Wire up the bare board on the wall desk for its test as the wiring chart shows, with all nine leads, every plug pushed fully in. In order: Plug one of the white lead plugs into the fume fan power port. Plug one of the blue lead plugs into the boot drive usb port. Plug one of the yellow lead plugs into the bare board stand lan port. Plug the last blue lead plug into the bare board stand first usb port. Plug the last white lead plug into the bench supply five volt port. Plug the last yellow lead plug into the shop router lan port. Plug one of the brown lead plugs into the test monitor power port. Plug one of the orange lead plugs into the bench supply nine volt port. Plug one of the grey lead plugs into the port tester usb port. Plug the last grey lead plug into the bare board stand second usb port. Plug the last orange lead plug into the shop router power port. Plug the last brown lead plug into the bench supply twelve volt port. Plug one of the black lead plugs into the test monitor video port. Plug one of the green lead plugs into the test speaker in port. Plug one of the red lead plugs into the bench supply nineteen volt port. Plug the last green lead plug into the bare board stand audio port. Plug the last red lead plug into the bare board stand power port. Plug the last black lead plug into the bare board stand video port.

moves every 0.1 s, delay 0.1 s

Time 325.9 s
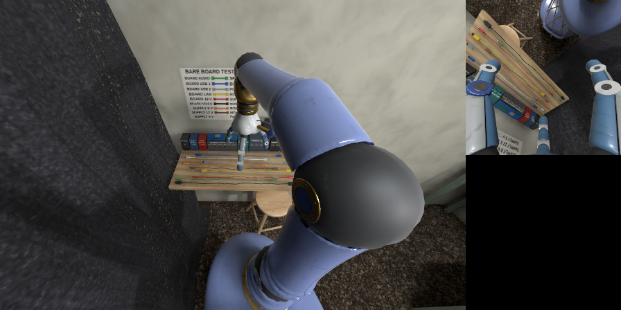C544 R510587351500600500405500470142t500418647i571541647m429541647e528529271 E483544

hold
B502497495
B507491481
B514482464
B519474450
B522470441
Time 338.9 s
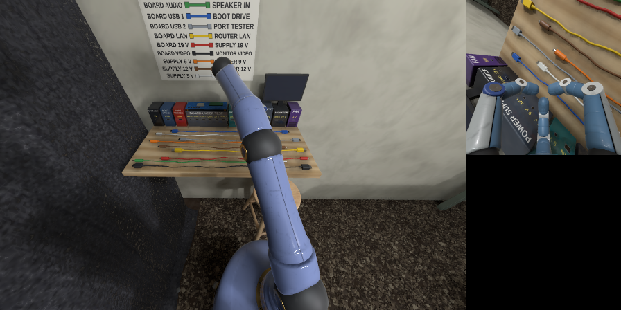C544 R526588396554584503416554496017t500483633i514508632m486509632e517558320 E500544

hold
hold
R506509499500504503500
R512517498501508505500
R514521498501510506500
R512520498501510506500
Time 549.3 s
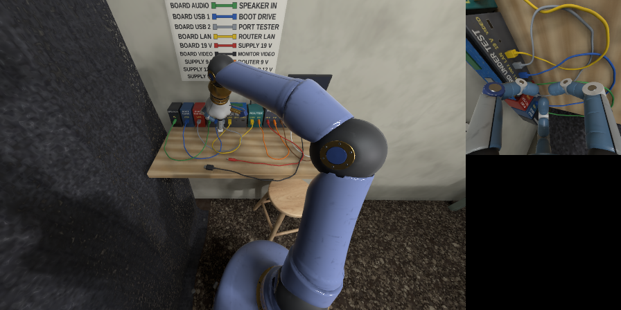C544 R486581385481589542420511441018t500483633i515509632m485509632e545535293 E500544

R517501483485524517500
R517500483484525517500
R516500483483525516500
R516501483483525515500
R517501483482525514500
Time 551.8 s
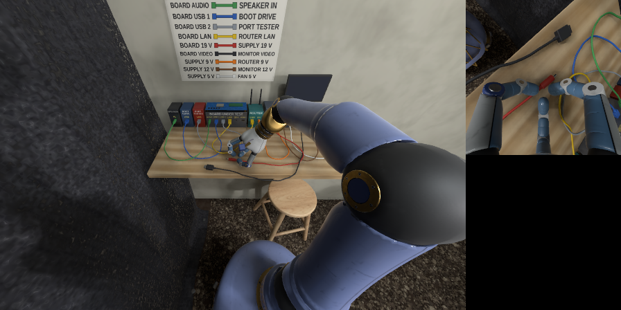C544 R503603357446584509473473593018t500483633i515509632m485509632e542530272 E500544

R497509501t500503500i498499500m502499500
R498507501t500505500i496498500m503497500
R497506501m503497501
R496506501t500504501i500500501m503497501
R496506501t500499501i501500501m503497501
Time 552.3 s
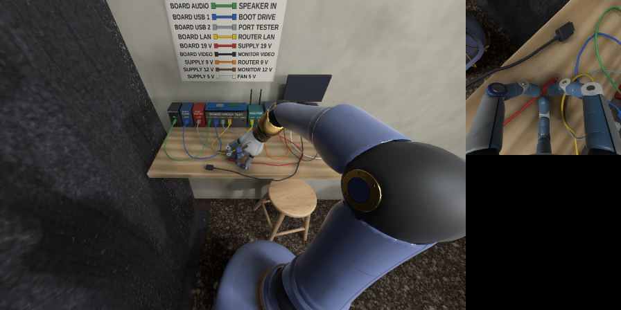C544 R502604357447584509474474593011t500488632i513508632m489508632e542530273 E500544

R496506501m503496500
R495506501i501500501m503496500
Rt500498501m504496500
R496505501t500502500i498499500m502497498
R496501501t500503499i496498498m503497496
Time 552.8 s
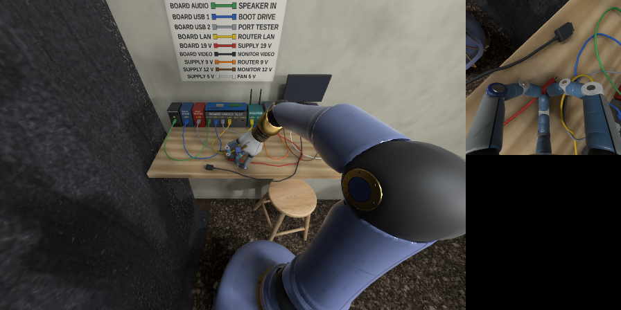C544 R502604357447584509474474593008t500488632i514507631m493505633e543530273 E500544

R496495500m503497496
R498487500
R500481500t500503498i497499499m504496496
R500487500t500504498i497499499m505496496
Ri497499499m506495496
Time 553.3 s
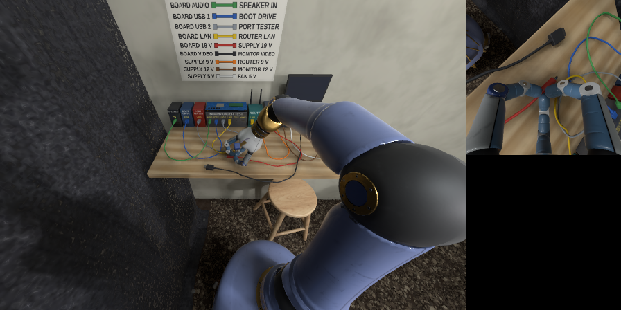C544 R501599357447584509474473593005t500489632i510506630m493505632e541529271 E500544

Rt500505497i497498498m507495494
Rt500506497i496498499m508494494
R501498501500502500500i496498498m508494493
R501489507499511497500t500505498i498499500m506494495
R500480512497520494500t500506497i497499499m508493494
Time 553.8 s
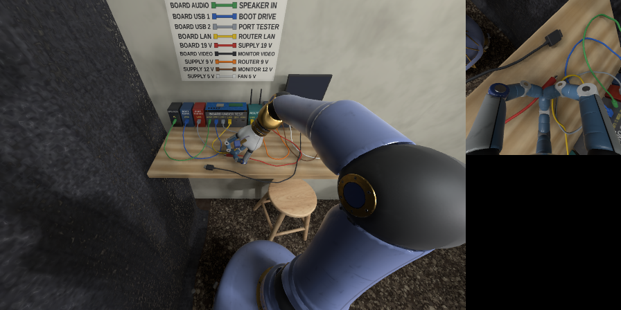C544 R501598357447584510475473593002t500490632i507504629m494506633e540529271 E500544

R499476515497524494500t500507496i496498498m510492492
R500478516498525495500t500508495i495497496m511491491
R501483520500526496500t500509494i493496495m512490489
R500489523501527496500t500510493i492496494m514489487
R501495525501527497500i491496494
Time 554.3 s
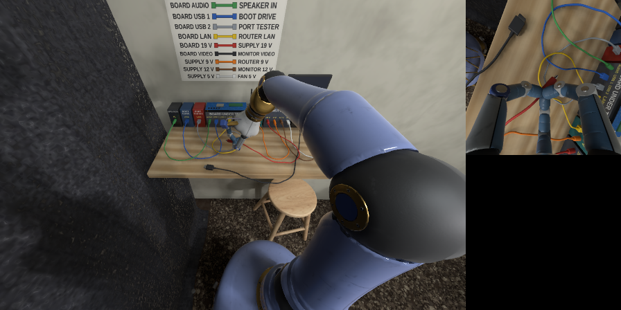C544 R502587368465590527519478596001t500491632i507503629m494506633e538529270 E500544

R501498527502526498500t500511492i491496493m515488486
R501499528504526499500
R501500528506526500500
R501502528507526501500
R501504527507526502500
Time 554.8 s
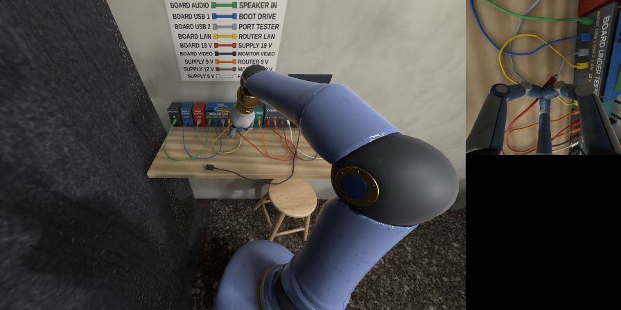C544 R503587383485588544561474574000t500491632i507503629m495506634e542531280 E500544

R501509525508525503500
R502513523509523503500
R502514522508519503500
R501514520506514502500
R501512518503507501500
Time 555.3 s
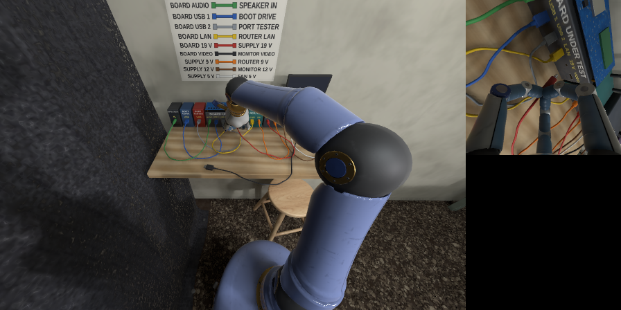C544 R504592395500582557586471542000t500491632i507503629m495506634e541533287 E500544

R500510515
R501506509501500500500t500509494i492497495m513489488
Rt500508495i494498497m511490490
hold
R500500500i494498496
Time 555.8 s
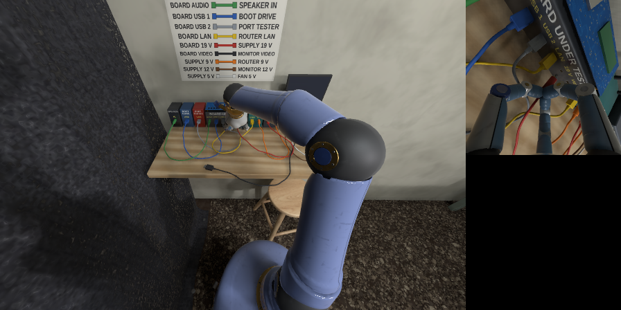C544 R505596402503581559589470535000t500491633i507503630m495506634e540535293 E500544

R500500500500501500500
R500500503500504500500
R499500505500507500500
R499500504500506500500
hold
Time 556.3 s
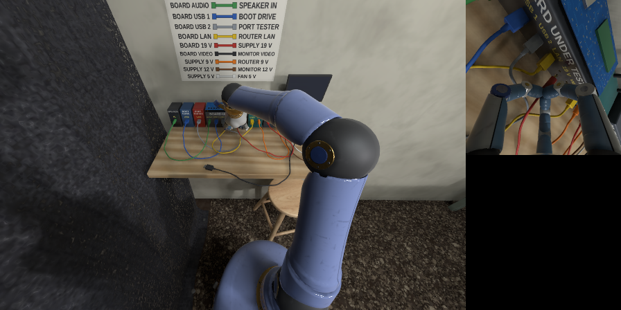C544 R504596403507581559591470530000t500491633i507503630m495507634e539536294 E500544

hold
hold
R499500501
R499500502499499500500e504503506
R499499503
R501499504499500500500
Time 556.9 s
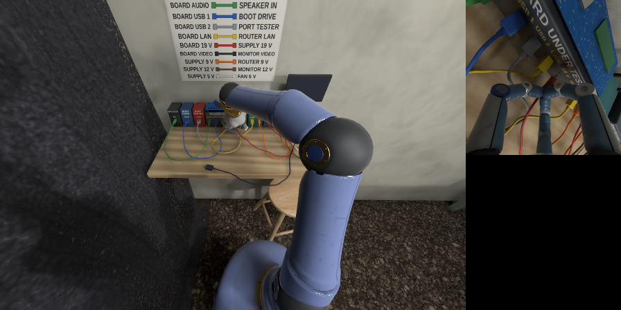C544 R504596404508581558591470529000t500491633i507503630m495506634e540537297 E500544

R499500505
R500500506
R500500506501500500500
R501501507502500500500t500509494i492497495m513489489
R501501509504500500500t500510493i491496494m514489487
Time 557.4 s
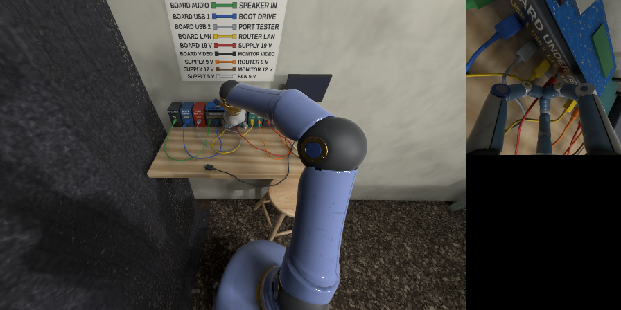C544 R504596406508581558591470529000t500491633i507503630m494506634e540538299 E500544

R501501510505500500500t500512492i490496493m516488486
Ri490496492m516488485
R501501507501500501500
hold
hold
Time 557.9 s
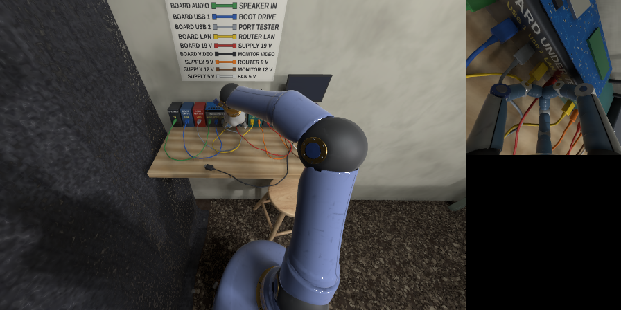C544 R504596408507579561591470529000t500491633i506502630m494506634e540538299 E500544

R501500502
R501500500t500512492
R501499499t500508494i494498495m511491489
R501498498t500501497i500502499m501496495
R501493496t500496499i505504502m494500498
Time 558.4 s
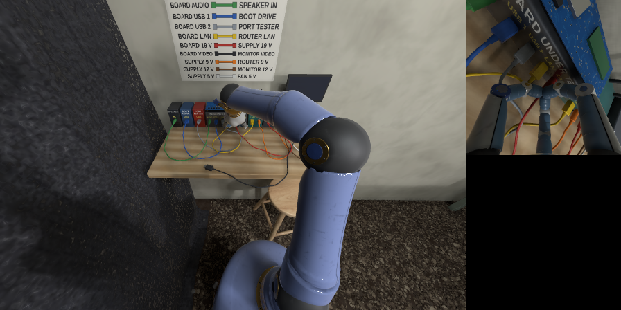C544 R504596407507578562591470529000t500491633i507502630m495506634e540537297 E500544

R500487493t500495500i505504503m493501499
R499479487499499499500t500495501m494502500
R499474480498496499500i503502501
R496476470495488498500t500497500i503502500m497502500
R493483462492480497500m498501500
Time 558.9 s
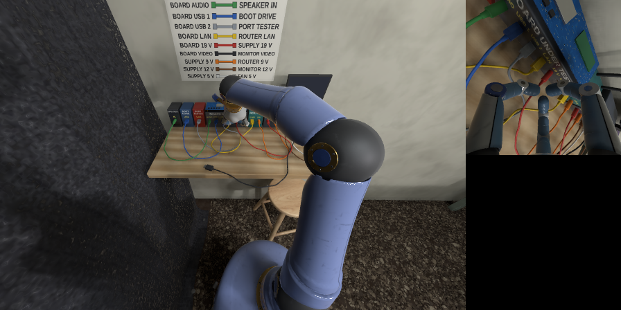C544 R504586399505579561589469534013t500485633i512507632m487507632e540533287 E500544

R491489456491474496500t500499500
R490494452490471497500
R489497450491469498500
R489500450493468499500
R489501450495467501500
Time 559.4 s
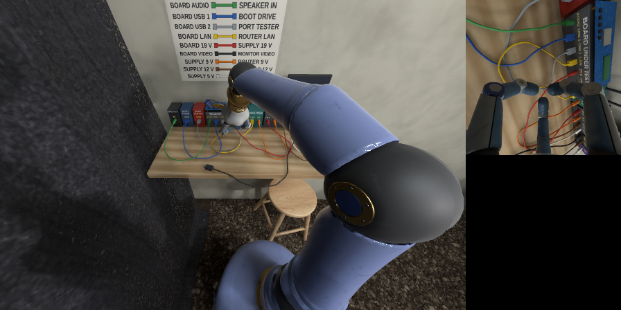C544 R498582374482587546559472576017t500483633i514508632m486508633e533529265 E500544

R489501451496467502500e477501466
R490503456498469503500e483503472
R491508459500472504500
R493516468500479504500
R495523475500484504500
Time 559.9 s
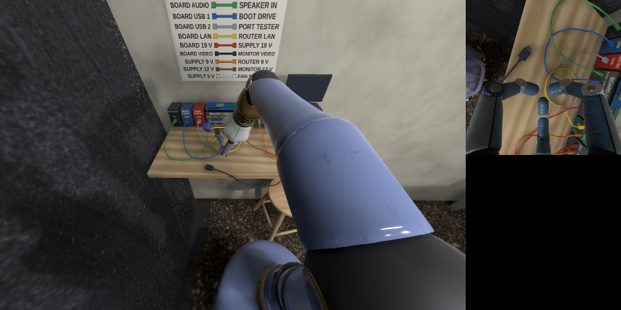C544 R491584350458586528511474596017t500483633i514508632m486508633e524530250 E500544

R497527480500486503500
R497526482501488502500
R498517489500493502500
hold
hold
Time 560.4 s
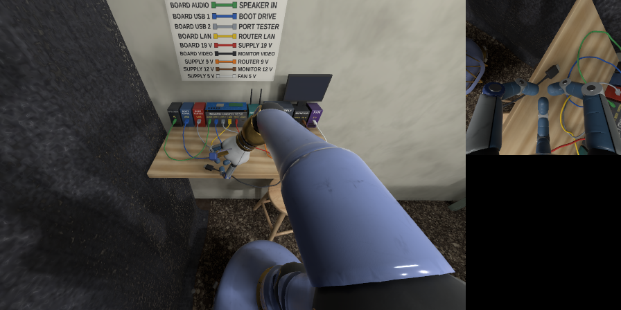C544 R489595341449584520493473596017t500483633i514508632m486508633e525530247 E500544

hold
R493505504
R486511509
R485513511
R487512509
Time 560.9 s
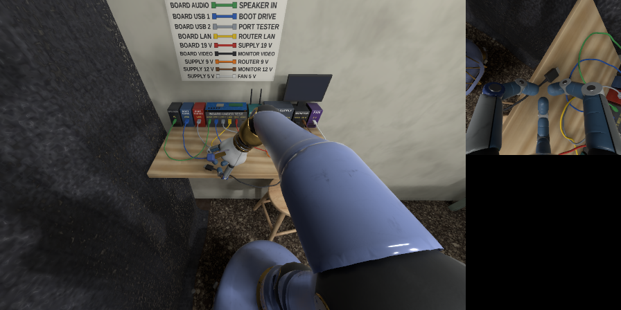C544 R485598343449584519493474596017t500483633i514508632m486508633e527530252 E500544

R490511506501500500500
R494511504
R497510502
R498509501t500503500i498499500m502499500
R498506500t500505500i496498500m504498500
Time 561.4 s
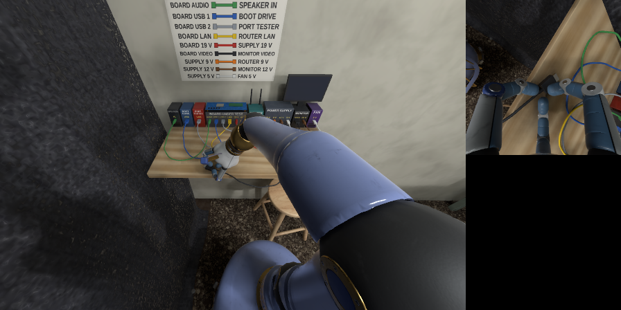C544 R482604346449584520493473596016t500484632i514508632m486508632e529529256 E500544

R497505501
R496505501t500498501i500500501m502497501
R497505502i501500501m503496501
R496505502
Rt500501500i498499499m501498498
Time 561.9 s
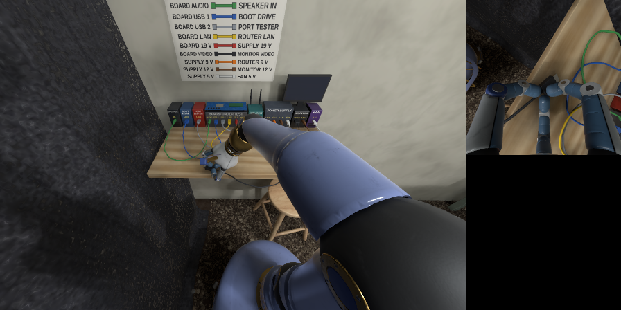C544 R481604346449584521493472596010t500487631i513507632m491507633e529529257 E500544

R496505501t500503500i495498498m502497497
R496504501
R497499500t500502500
R498494500
R499486500500500500500t500502499m503498498
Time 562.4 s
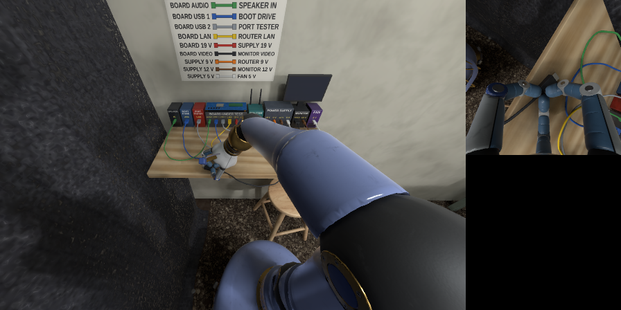C544 R480604346449584520493473596005t500488631i510505630m492505631e529529256 E500544

R500482500t500503499i498499499
R500487500t500504498i497499499m504497497
Ri497498499m505496497
Rt500504498i497498499m506495497
Rm506495496
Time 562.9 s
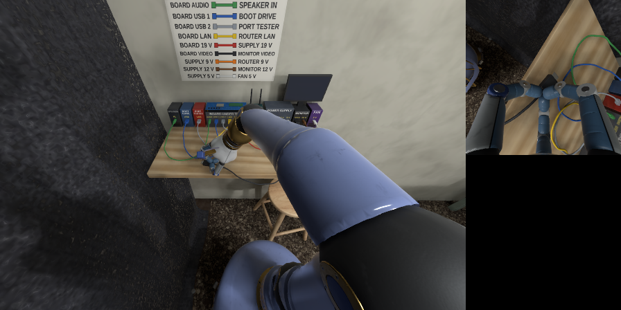C544 R480598346450584520493473596002t500489631i507504629m493506631e529529255 E500544

Rt500506497i496498498m507494495
R501497502500502500500t500507496i494497496m509494493
R507486511498511498500
R513474521496521496500t500507496i494497496m510493493
R516473528496527496500
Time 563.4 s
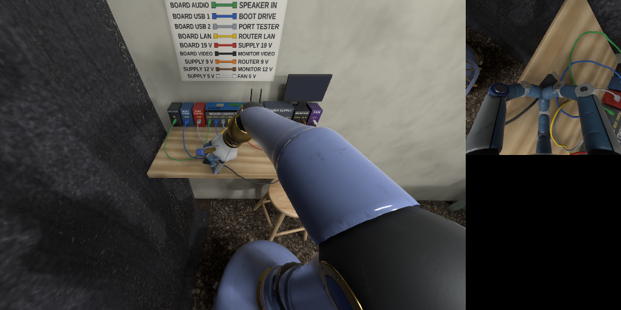C544 R482594350454585524503475597001t500490632i506503629m493506632e528529256 E500544

R518478531498528496500t500508495i492496495m511492491
R521487533500528497500t500510493i491495493m513491489
R522495535501528498500i490495492m514490488
R523499537502528499500t500511493i489495492
R523500538503528500500
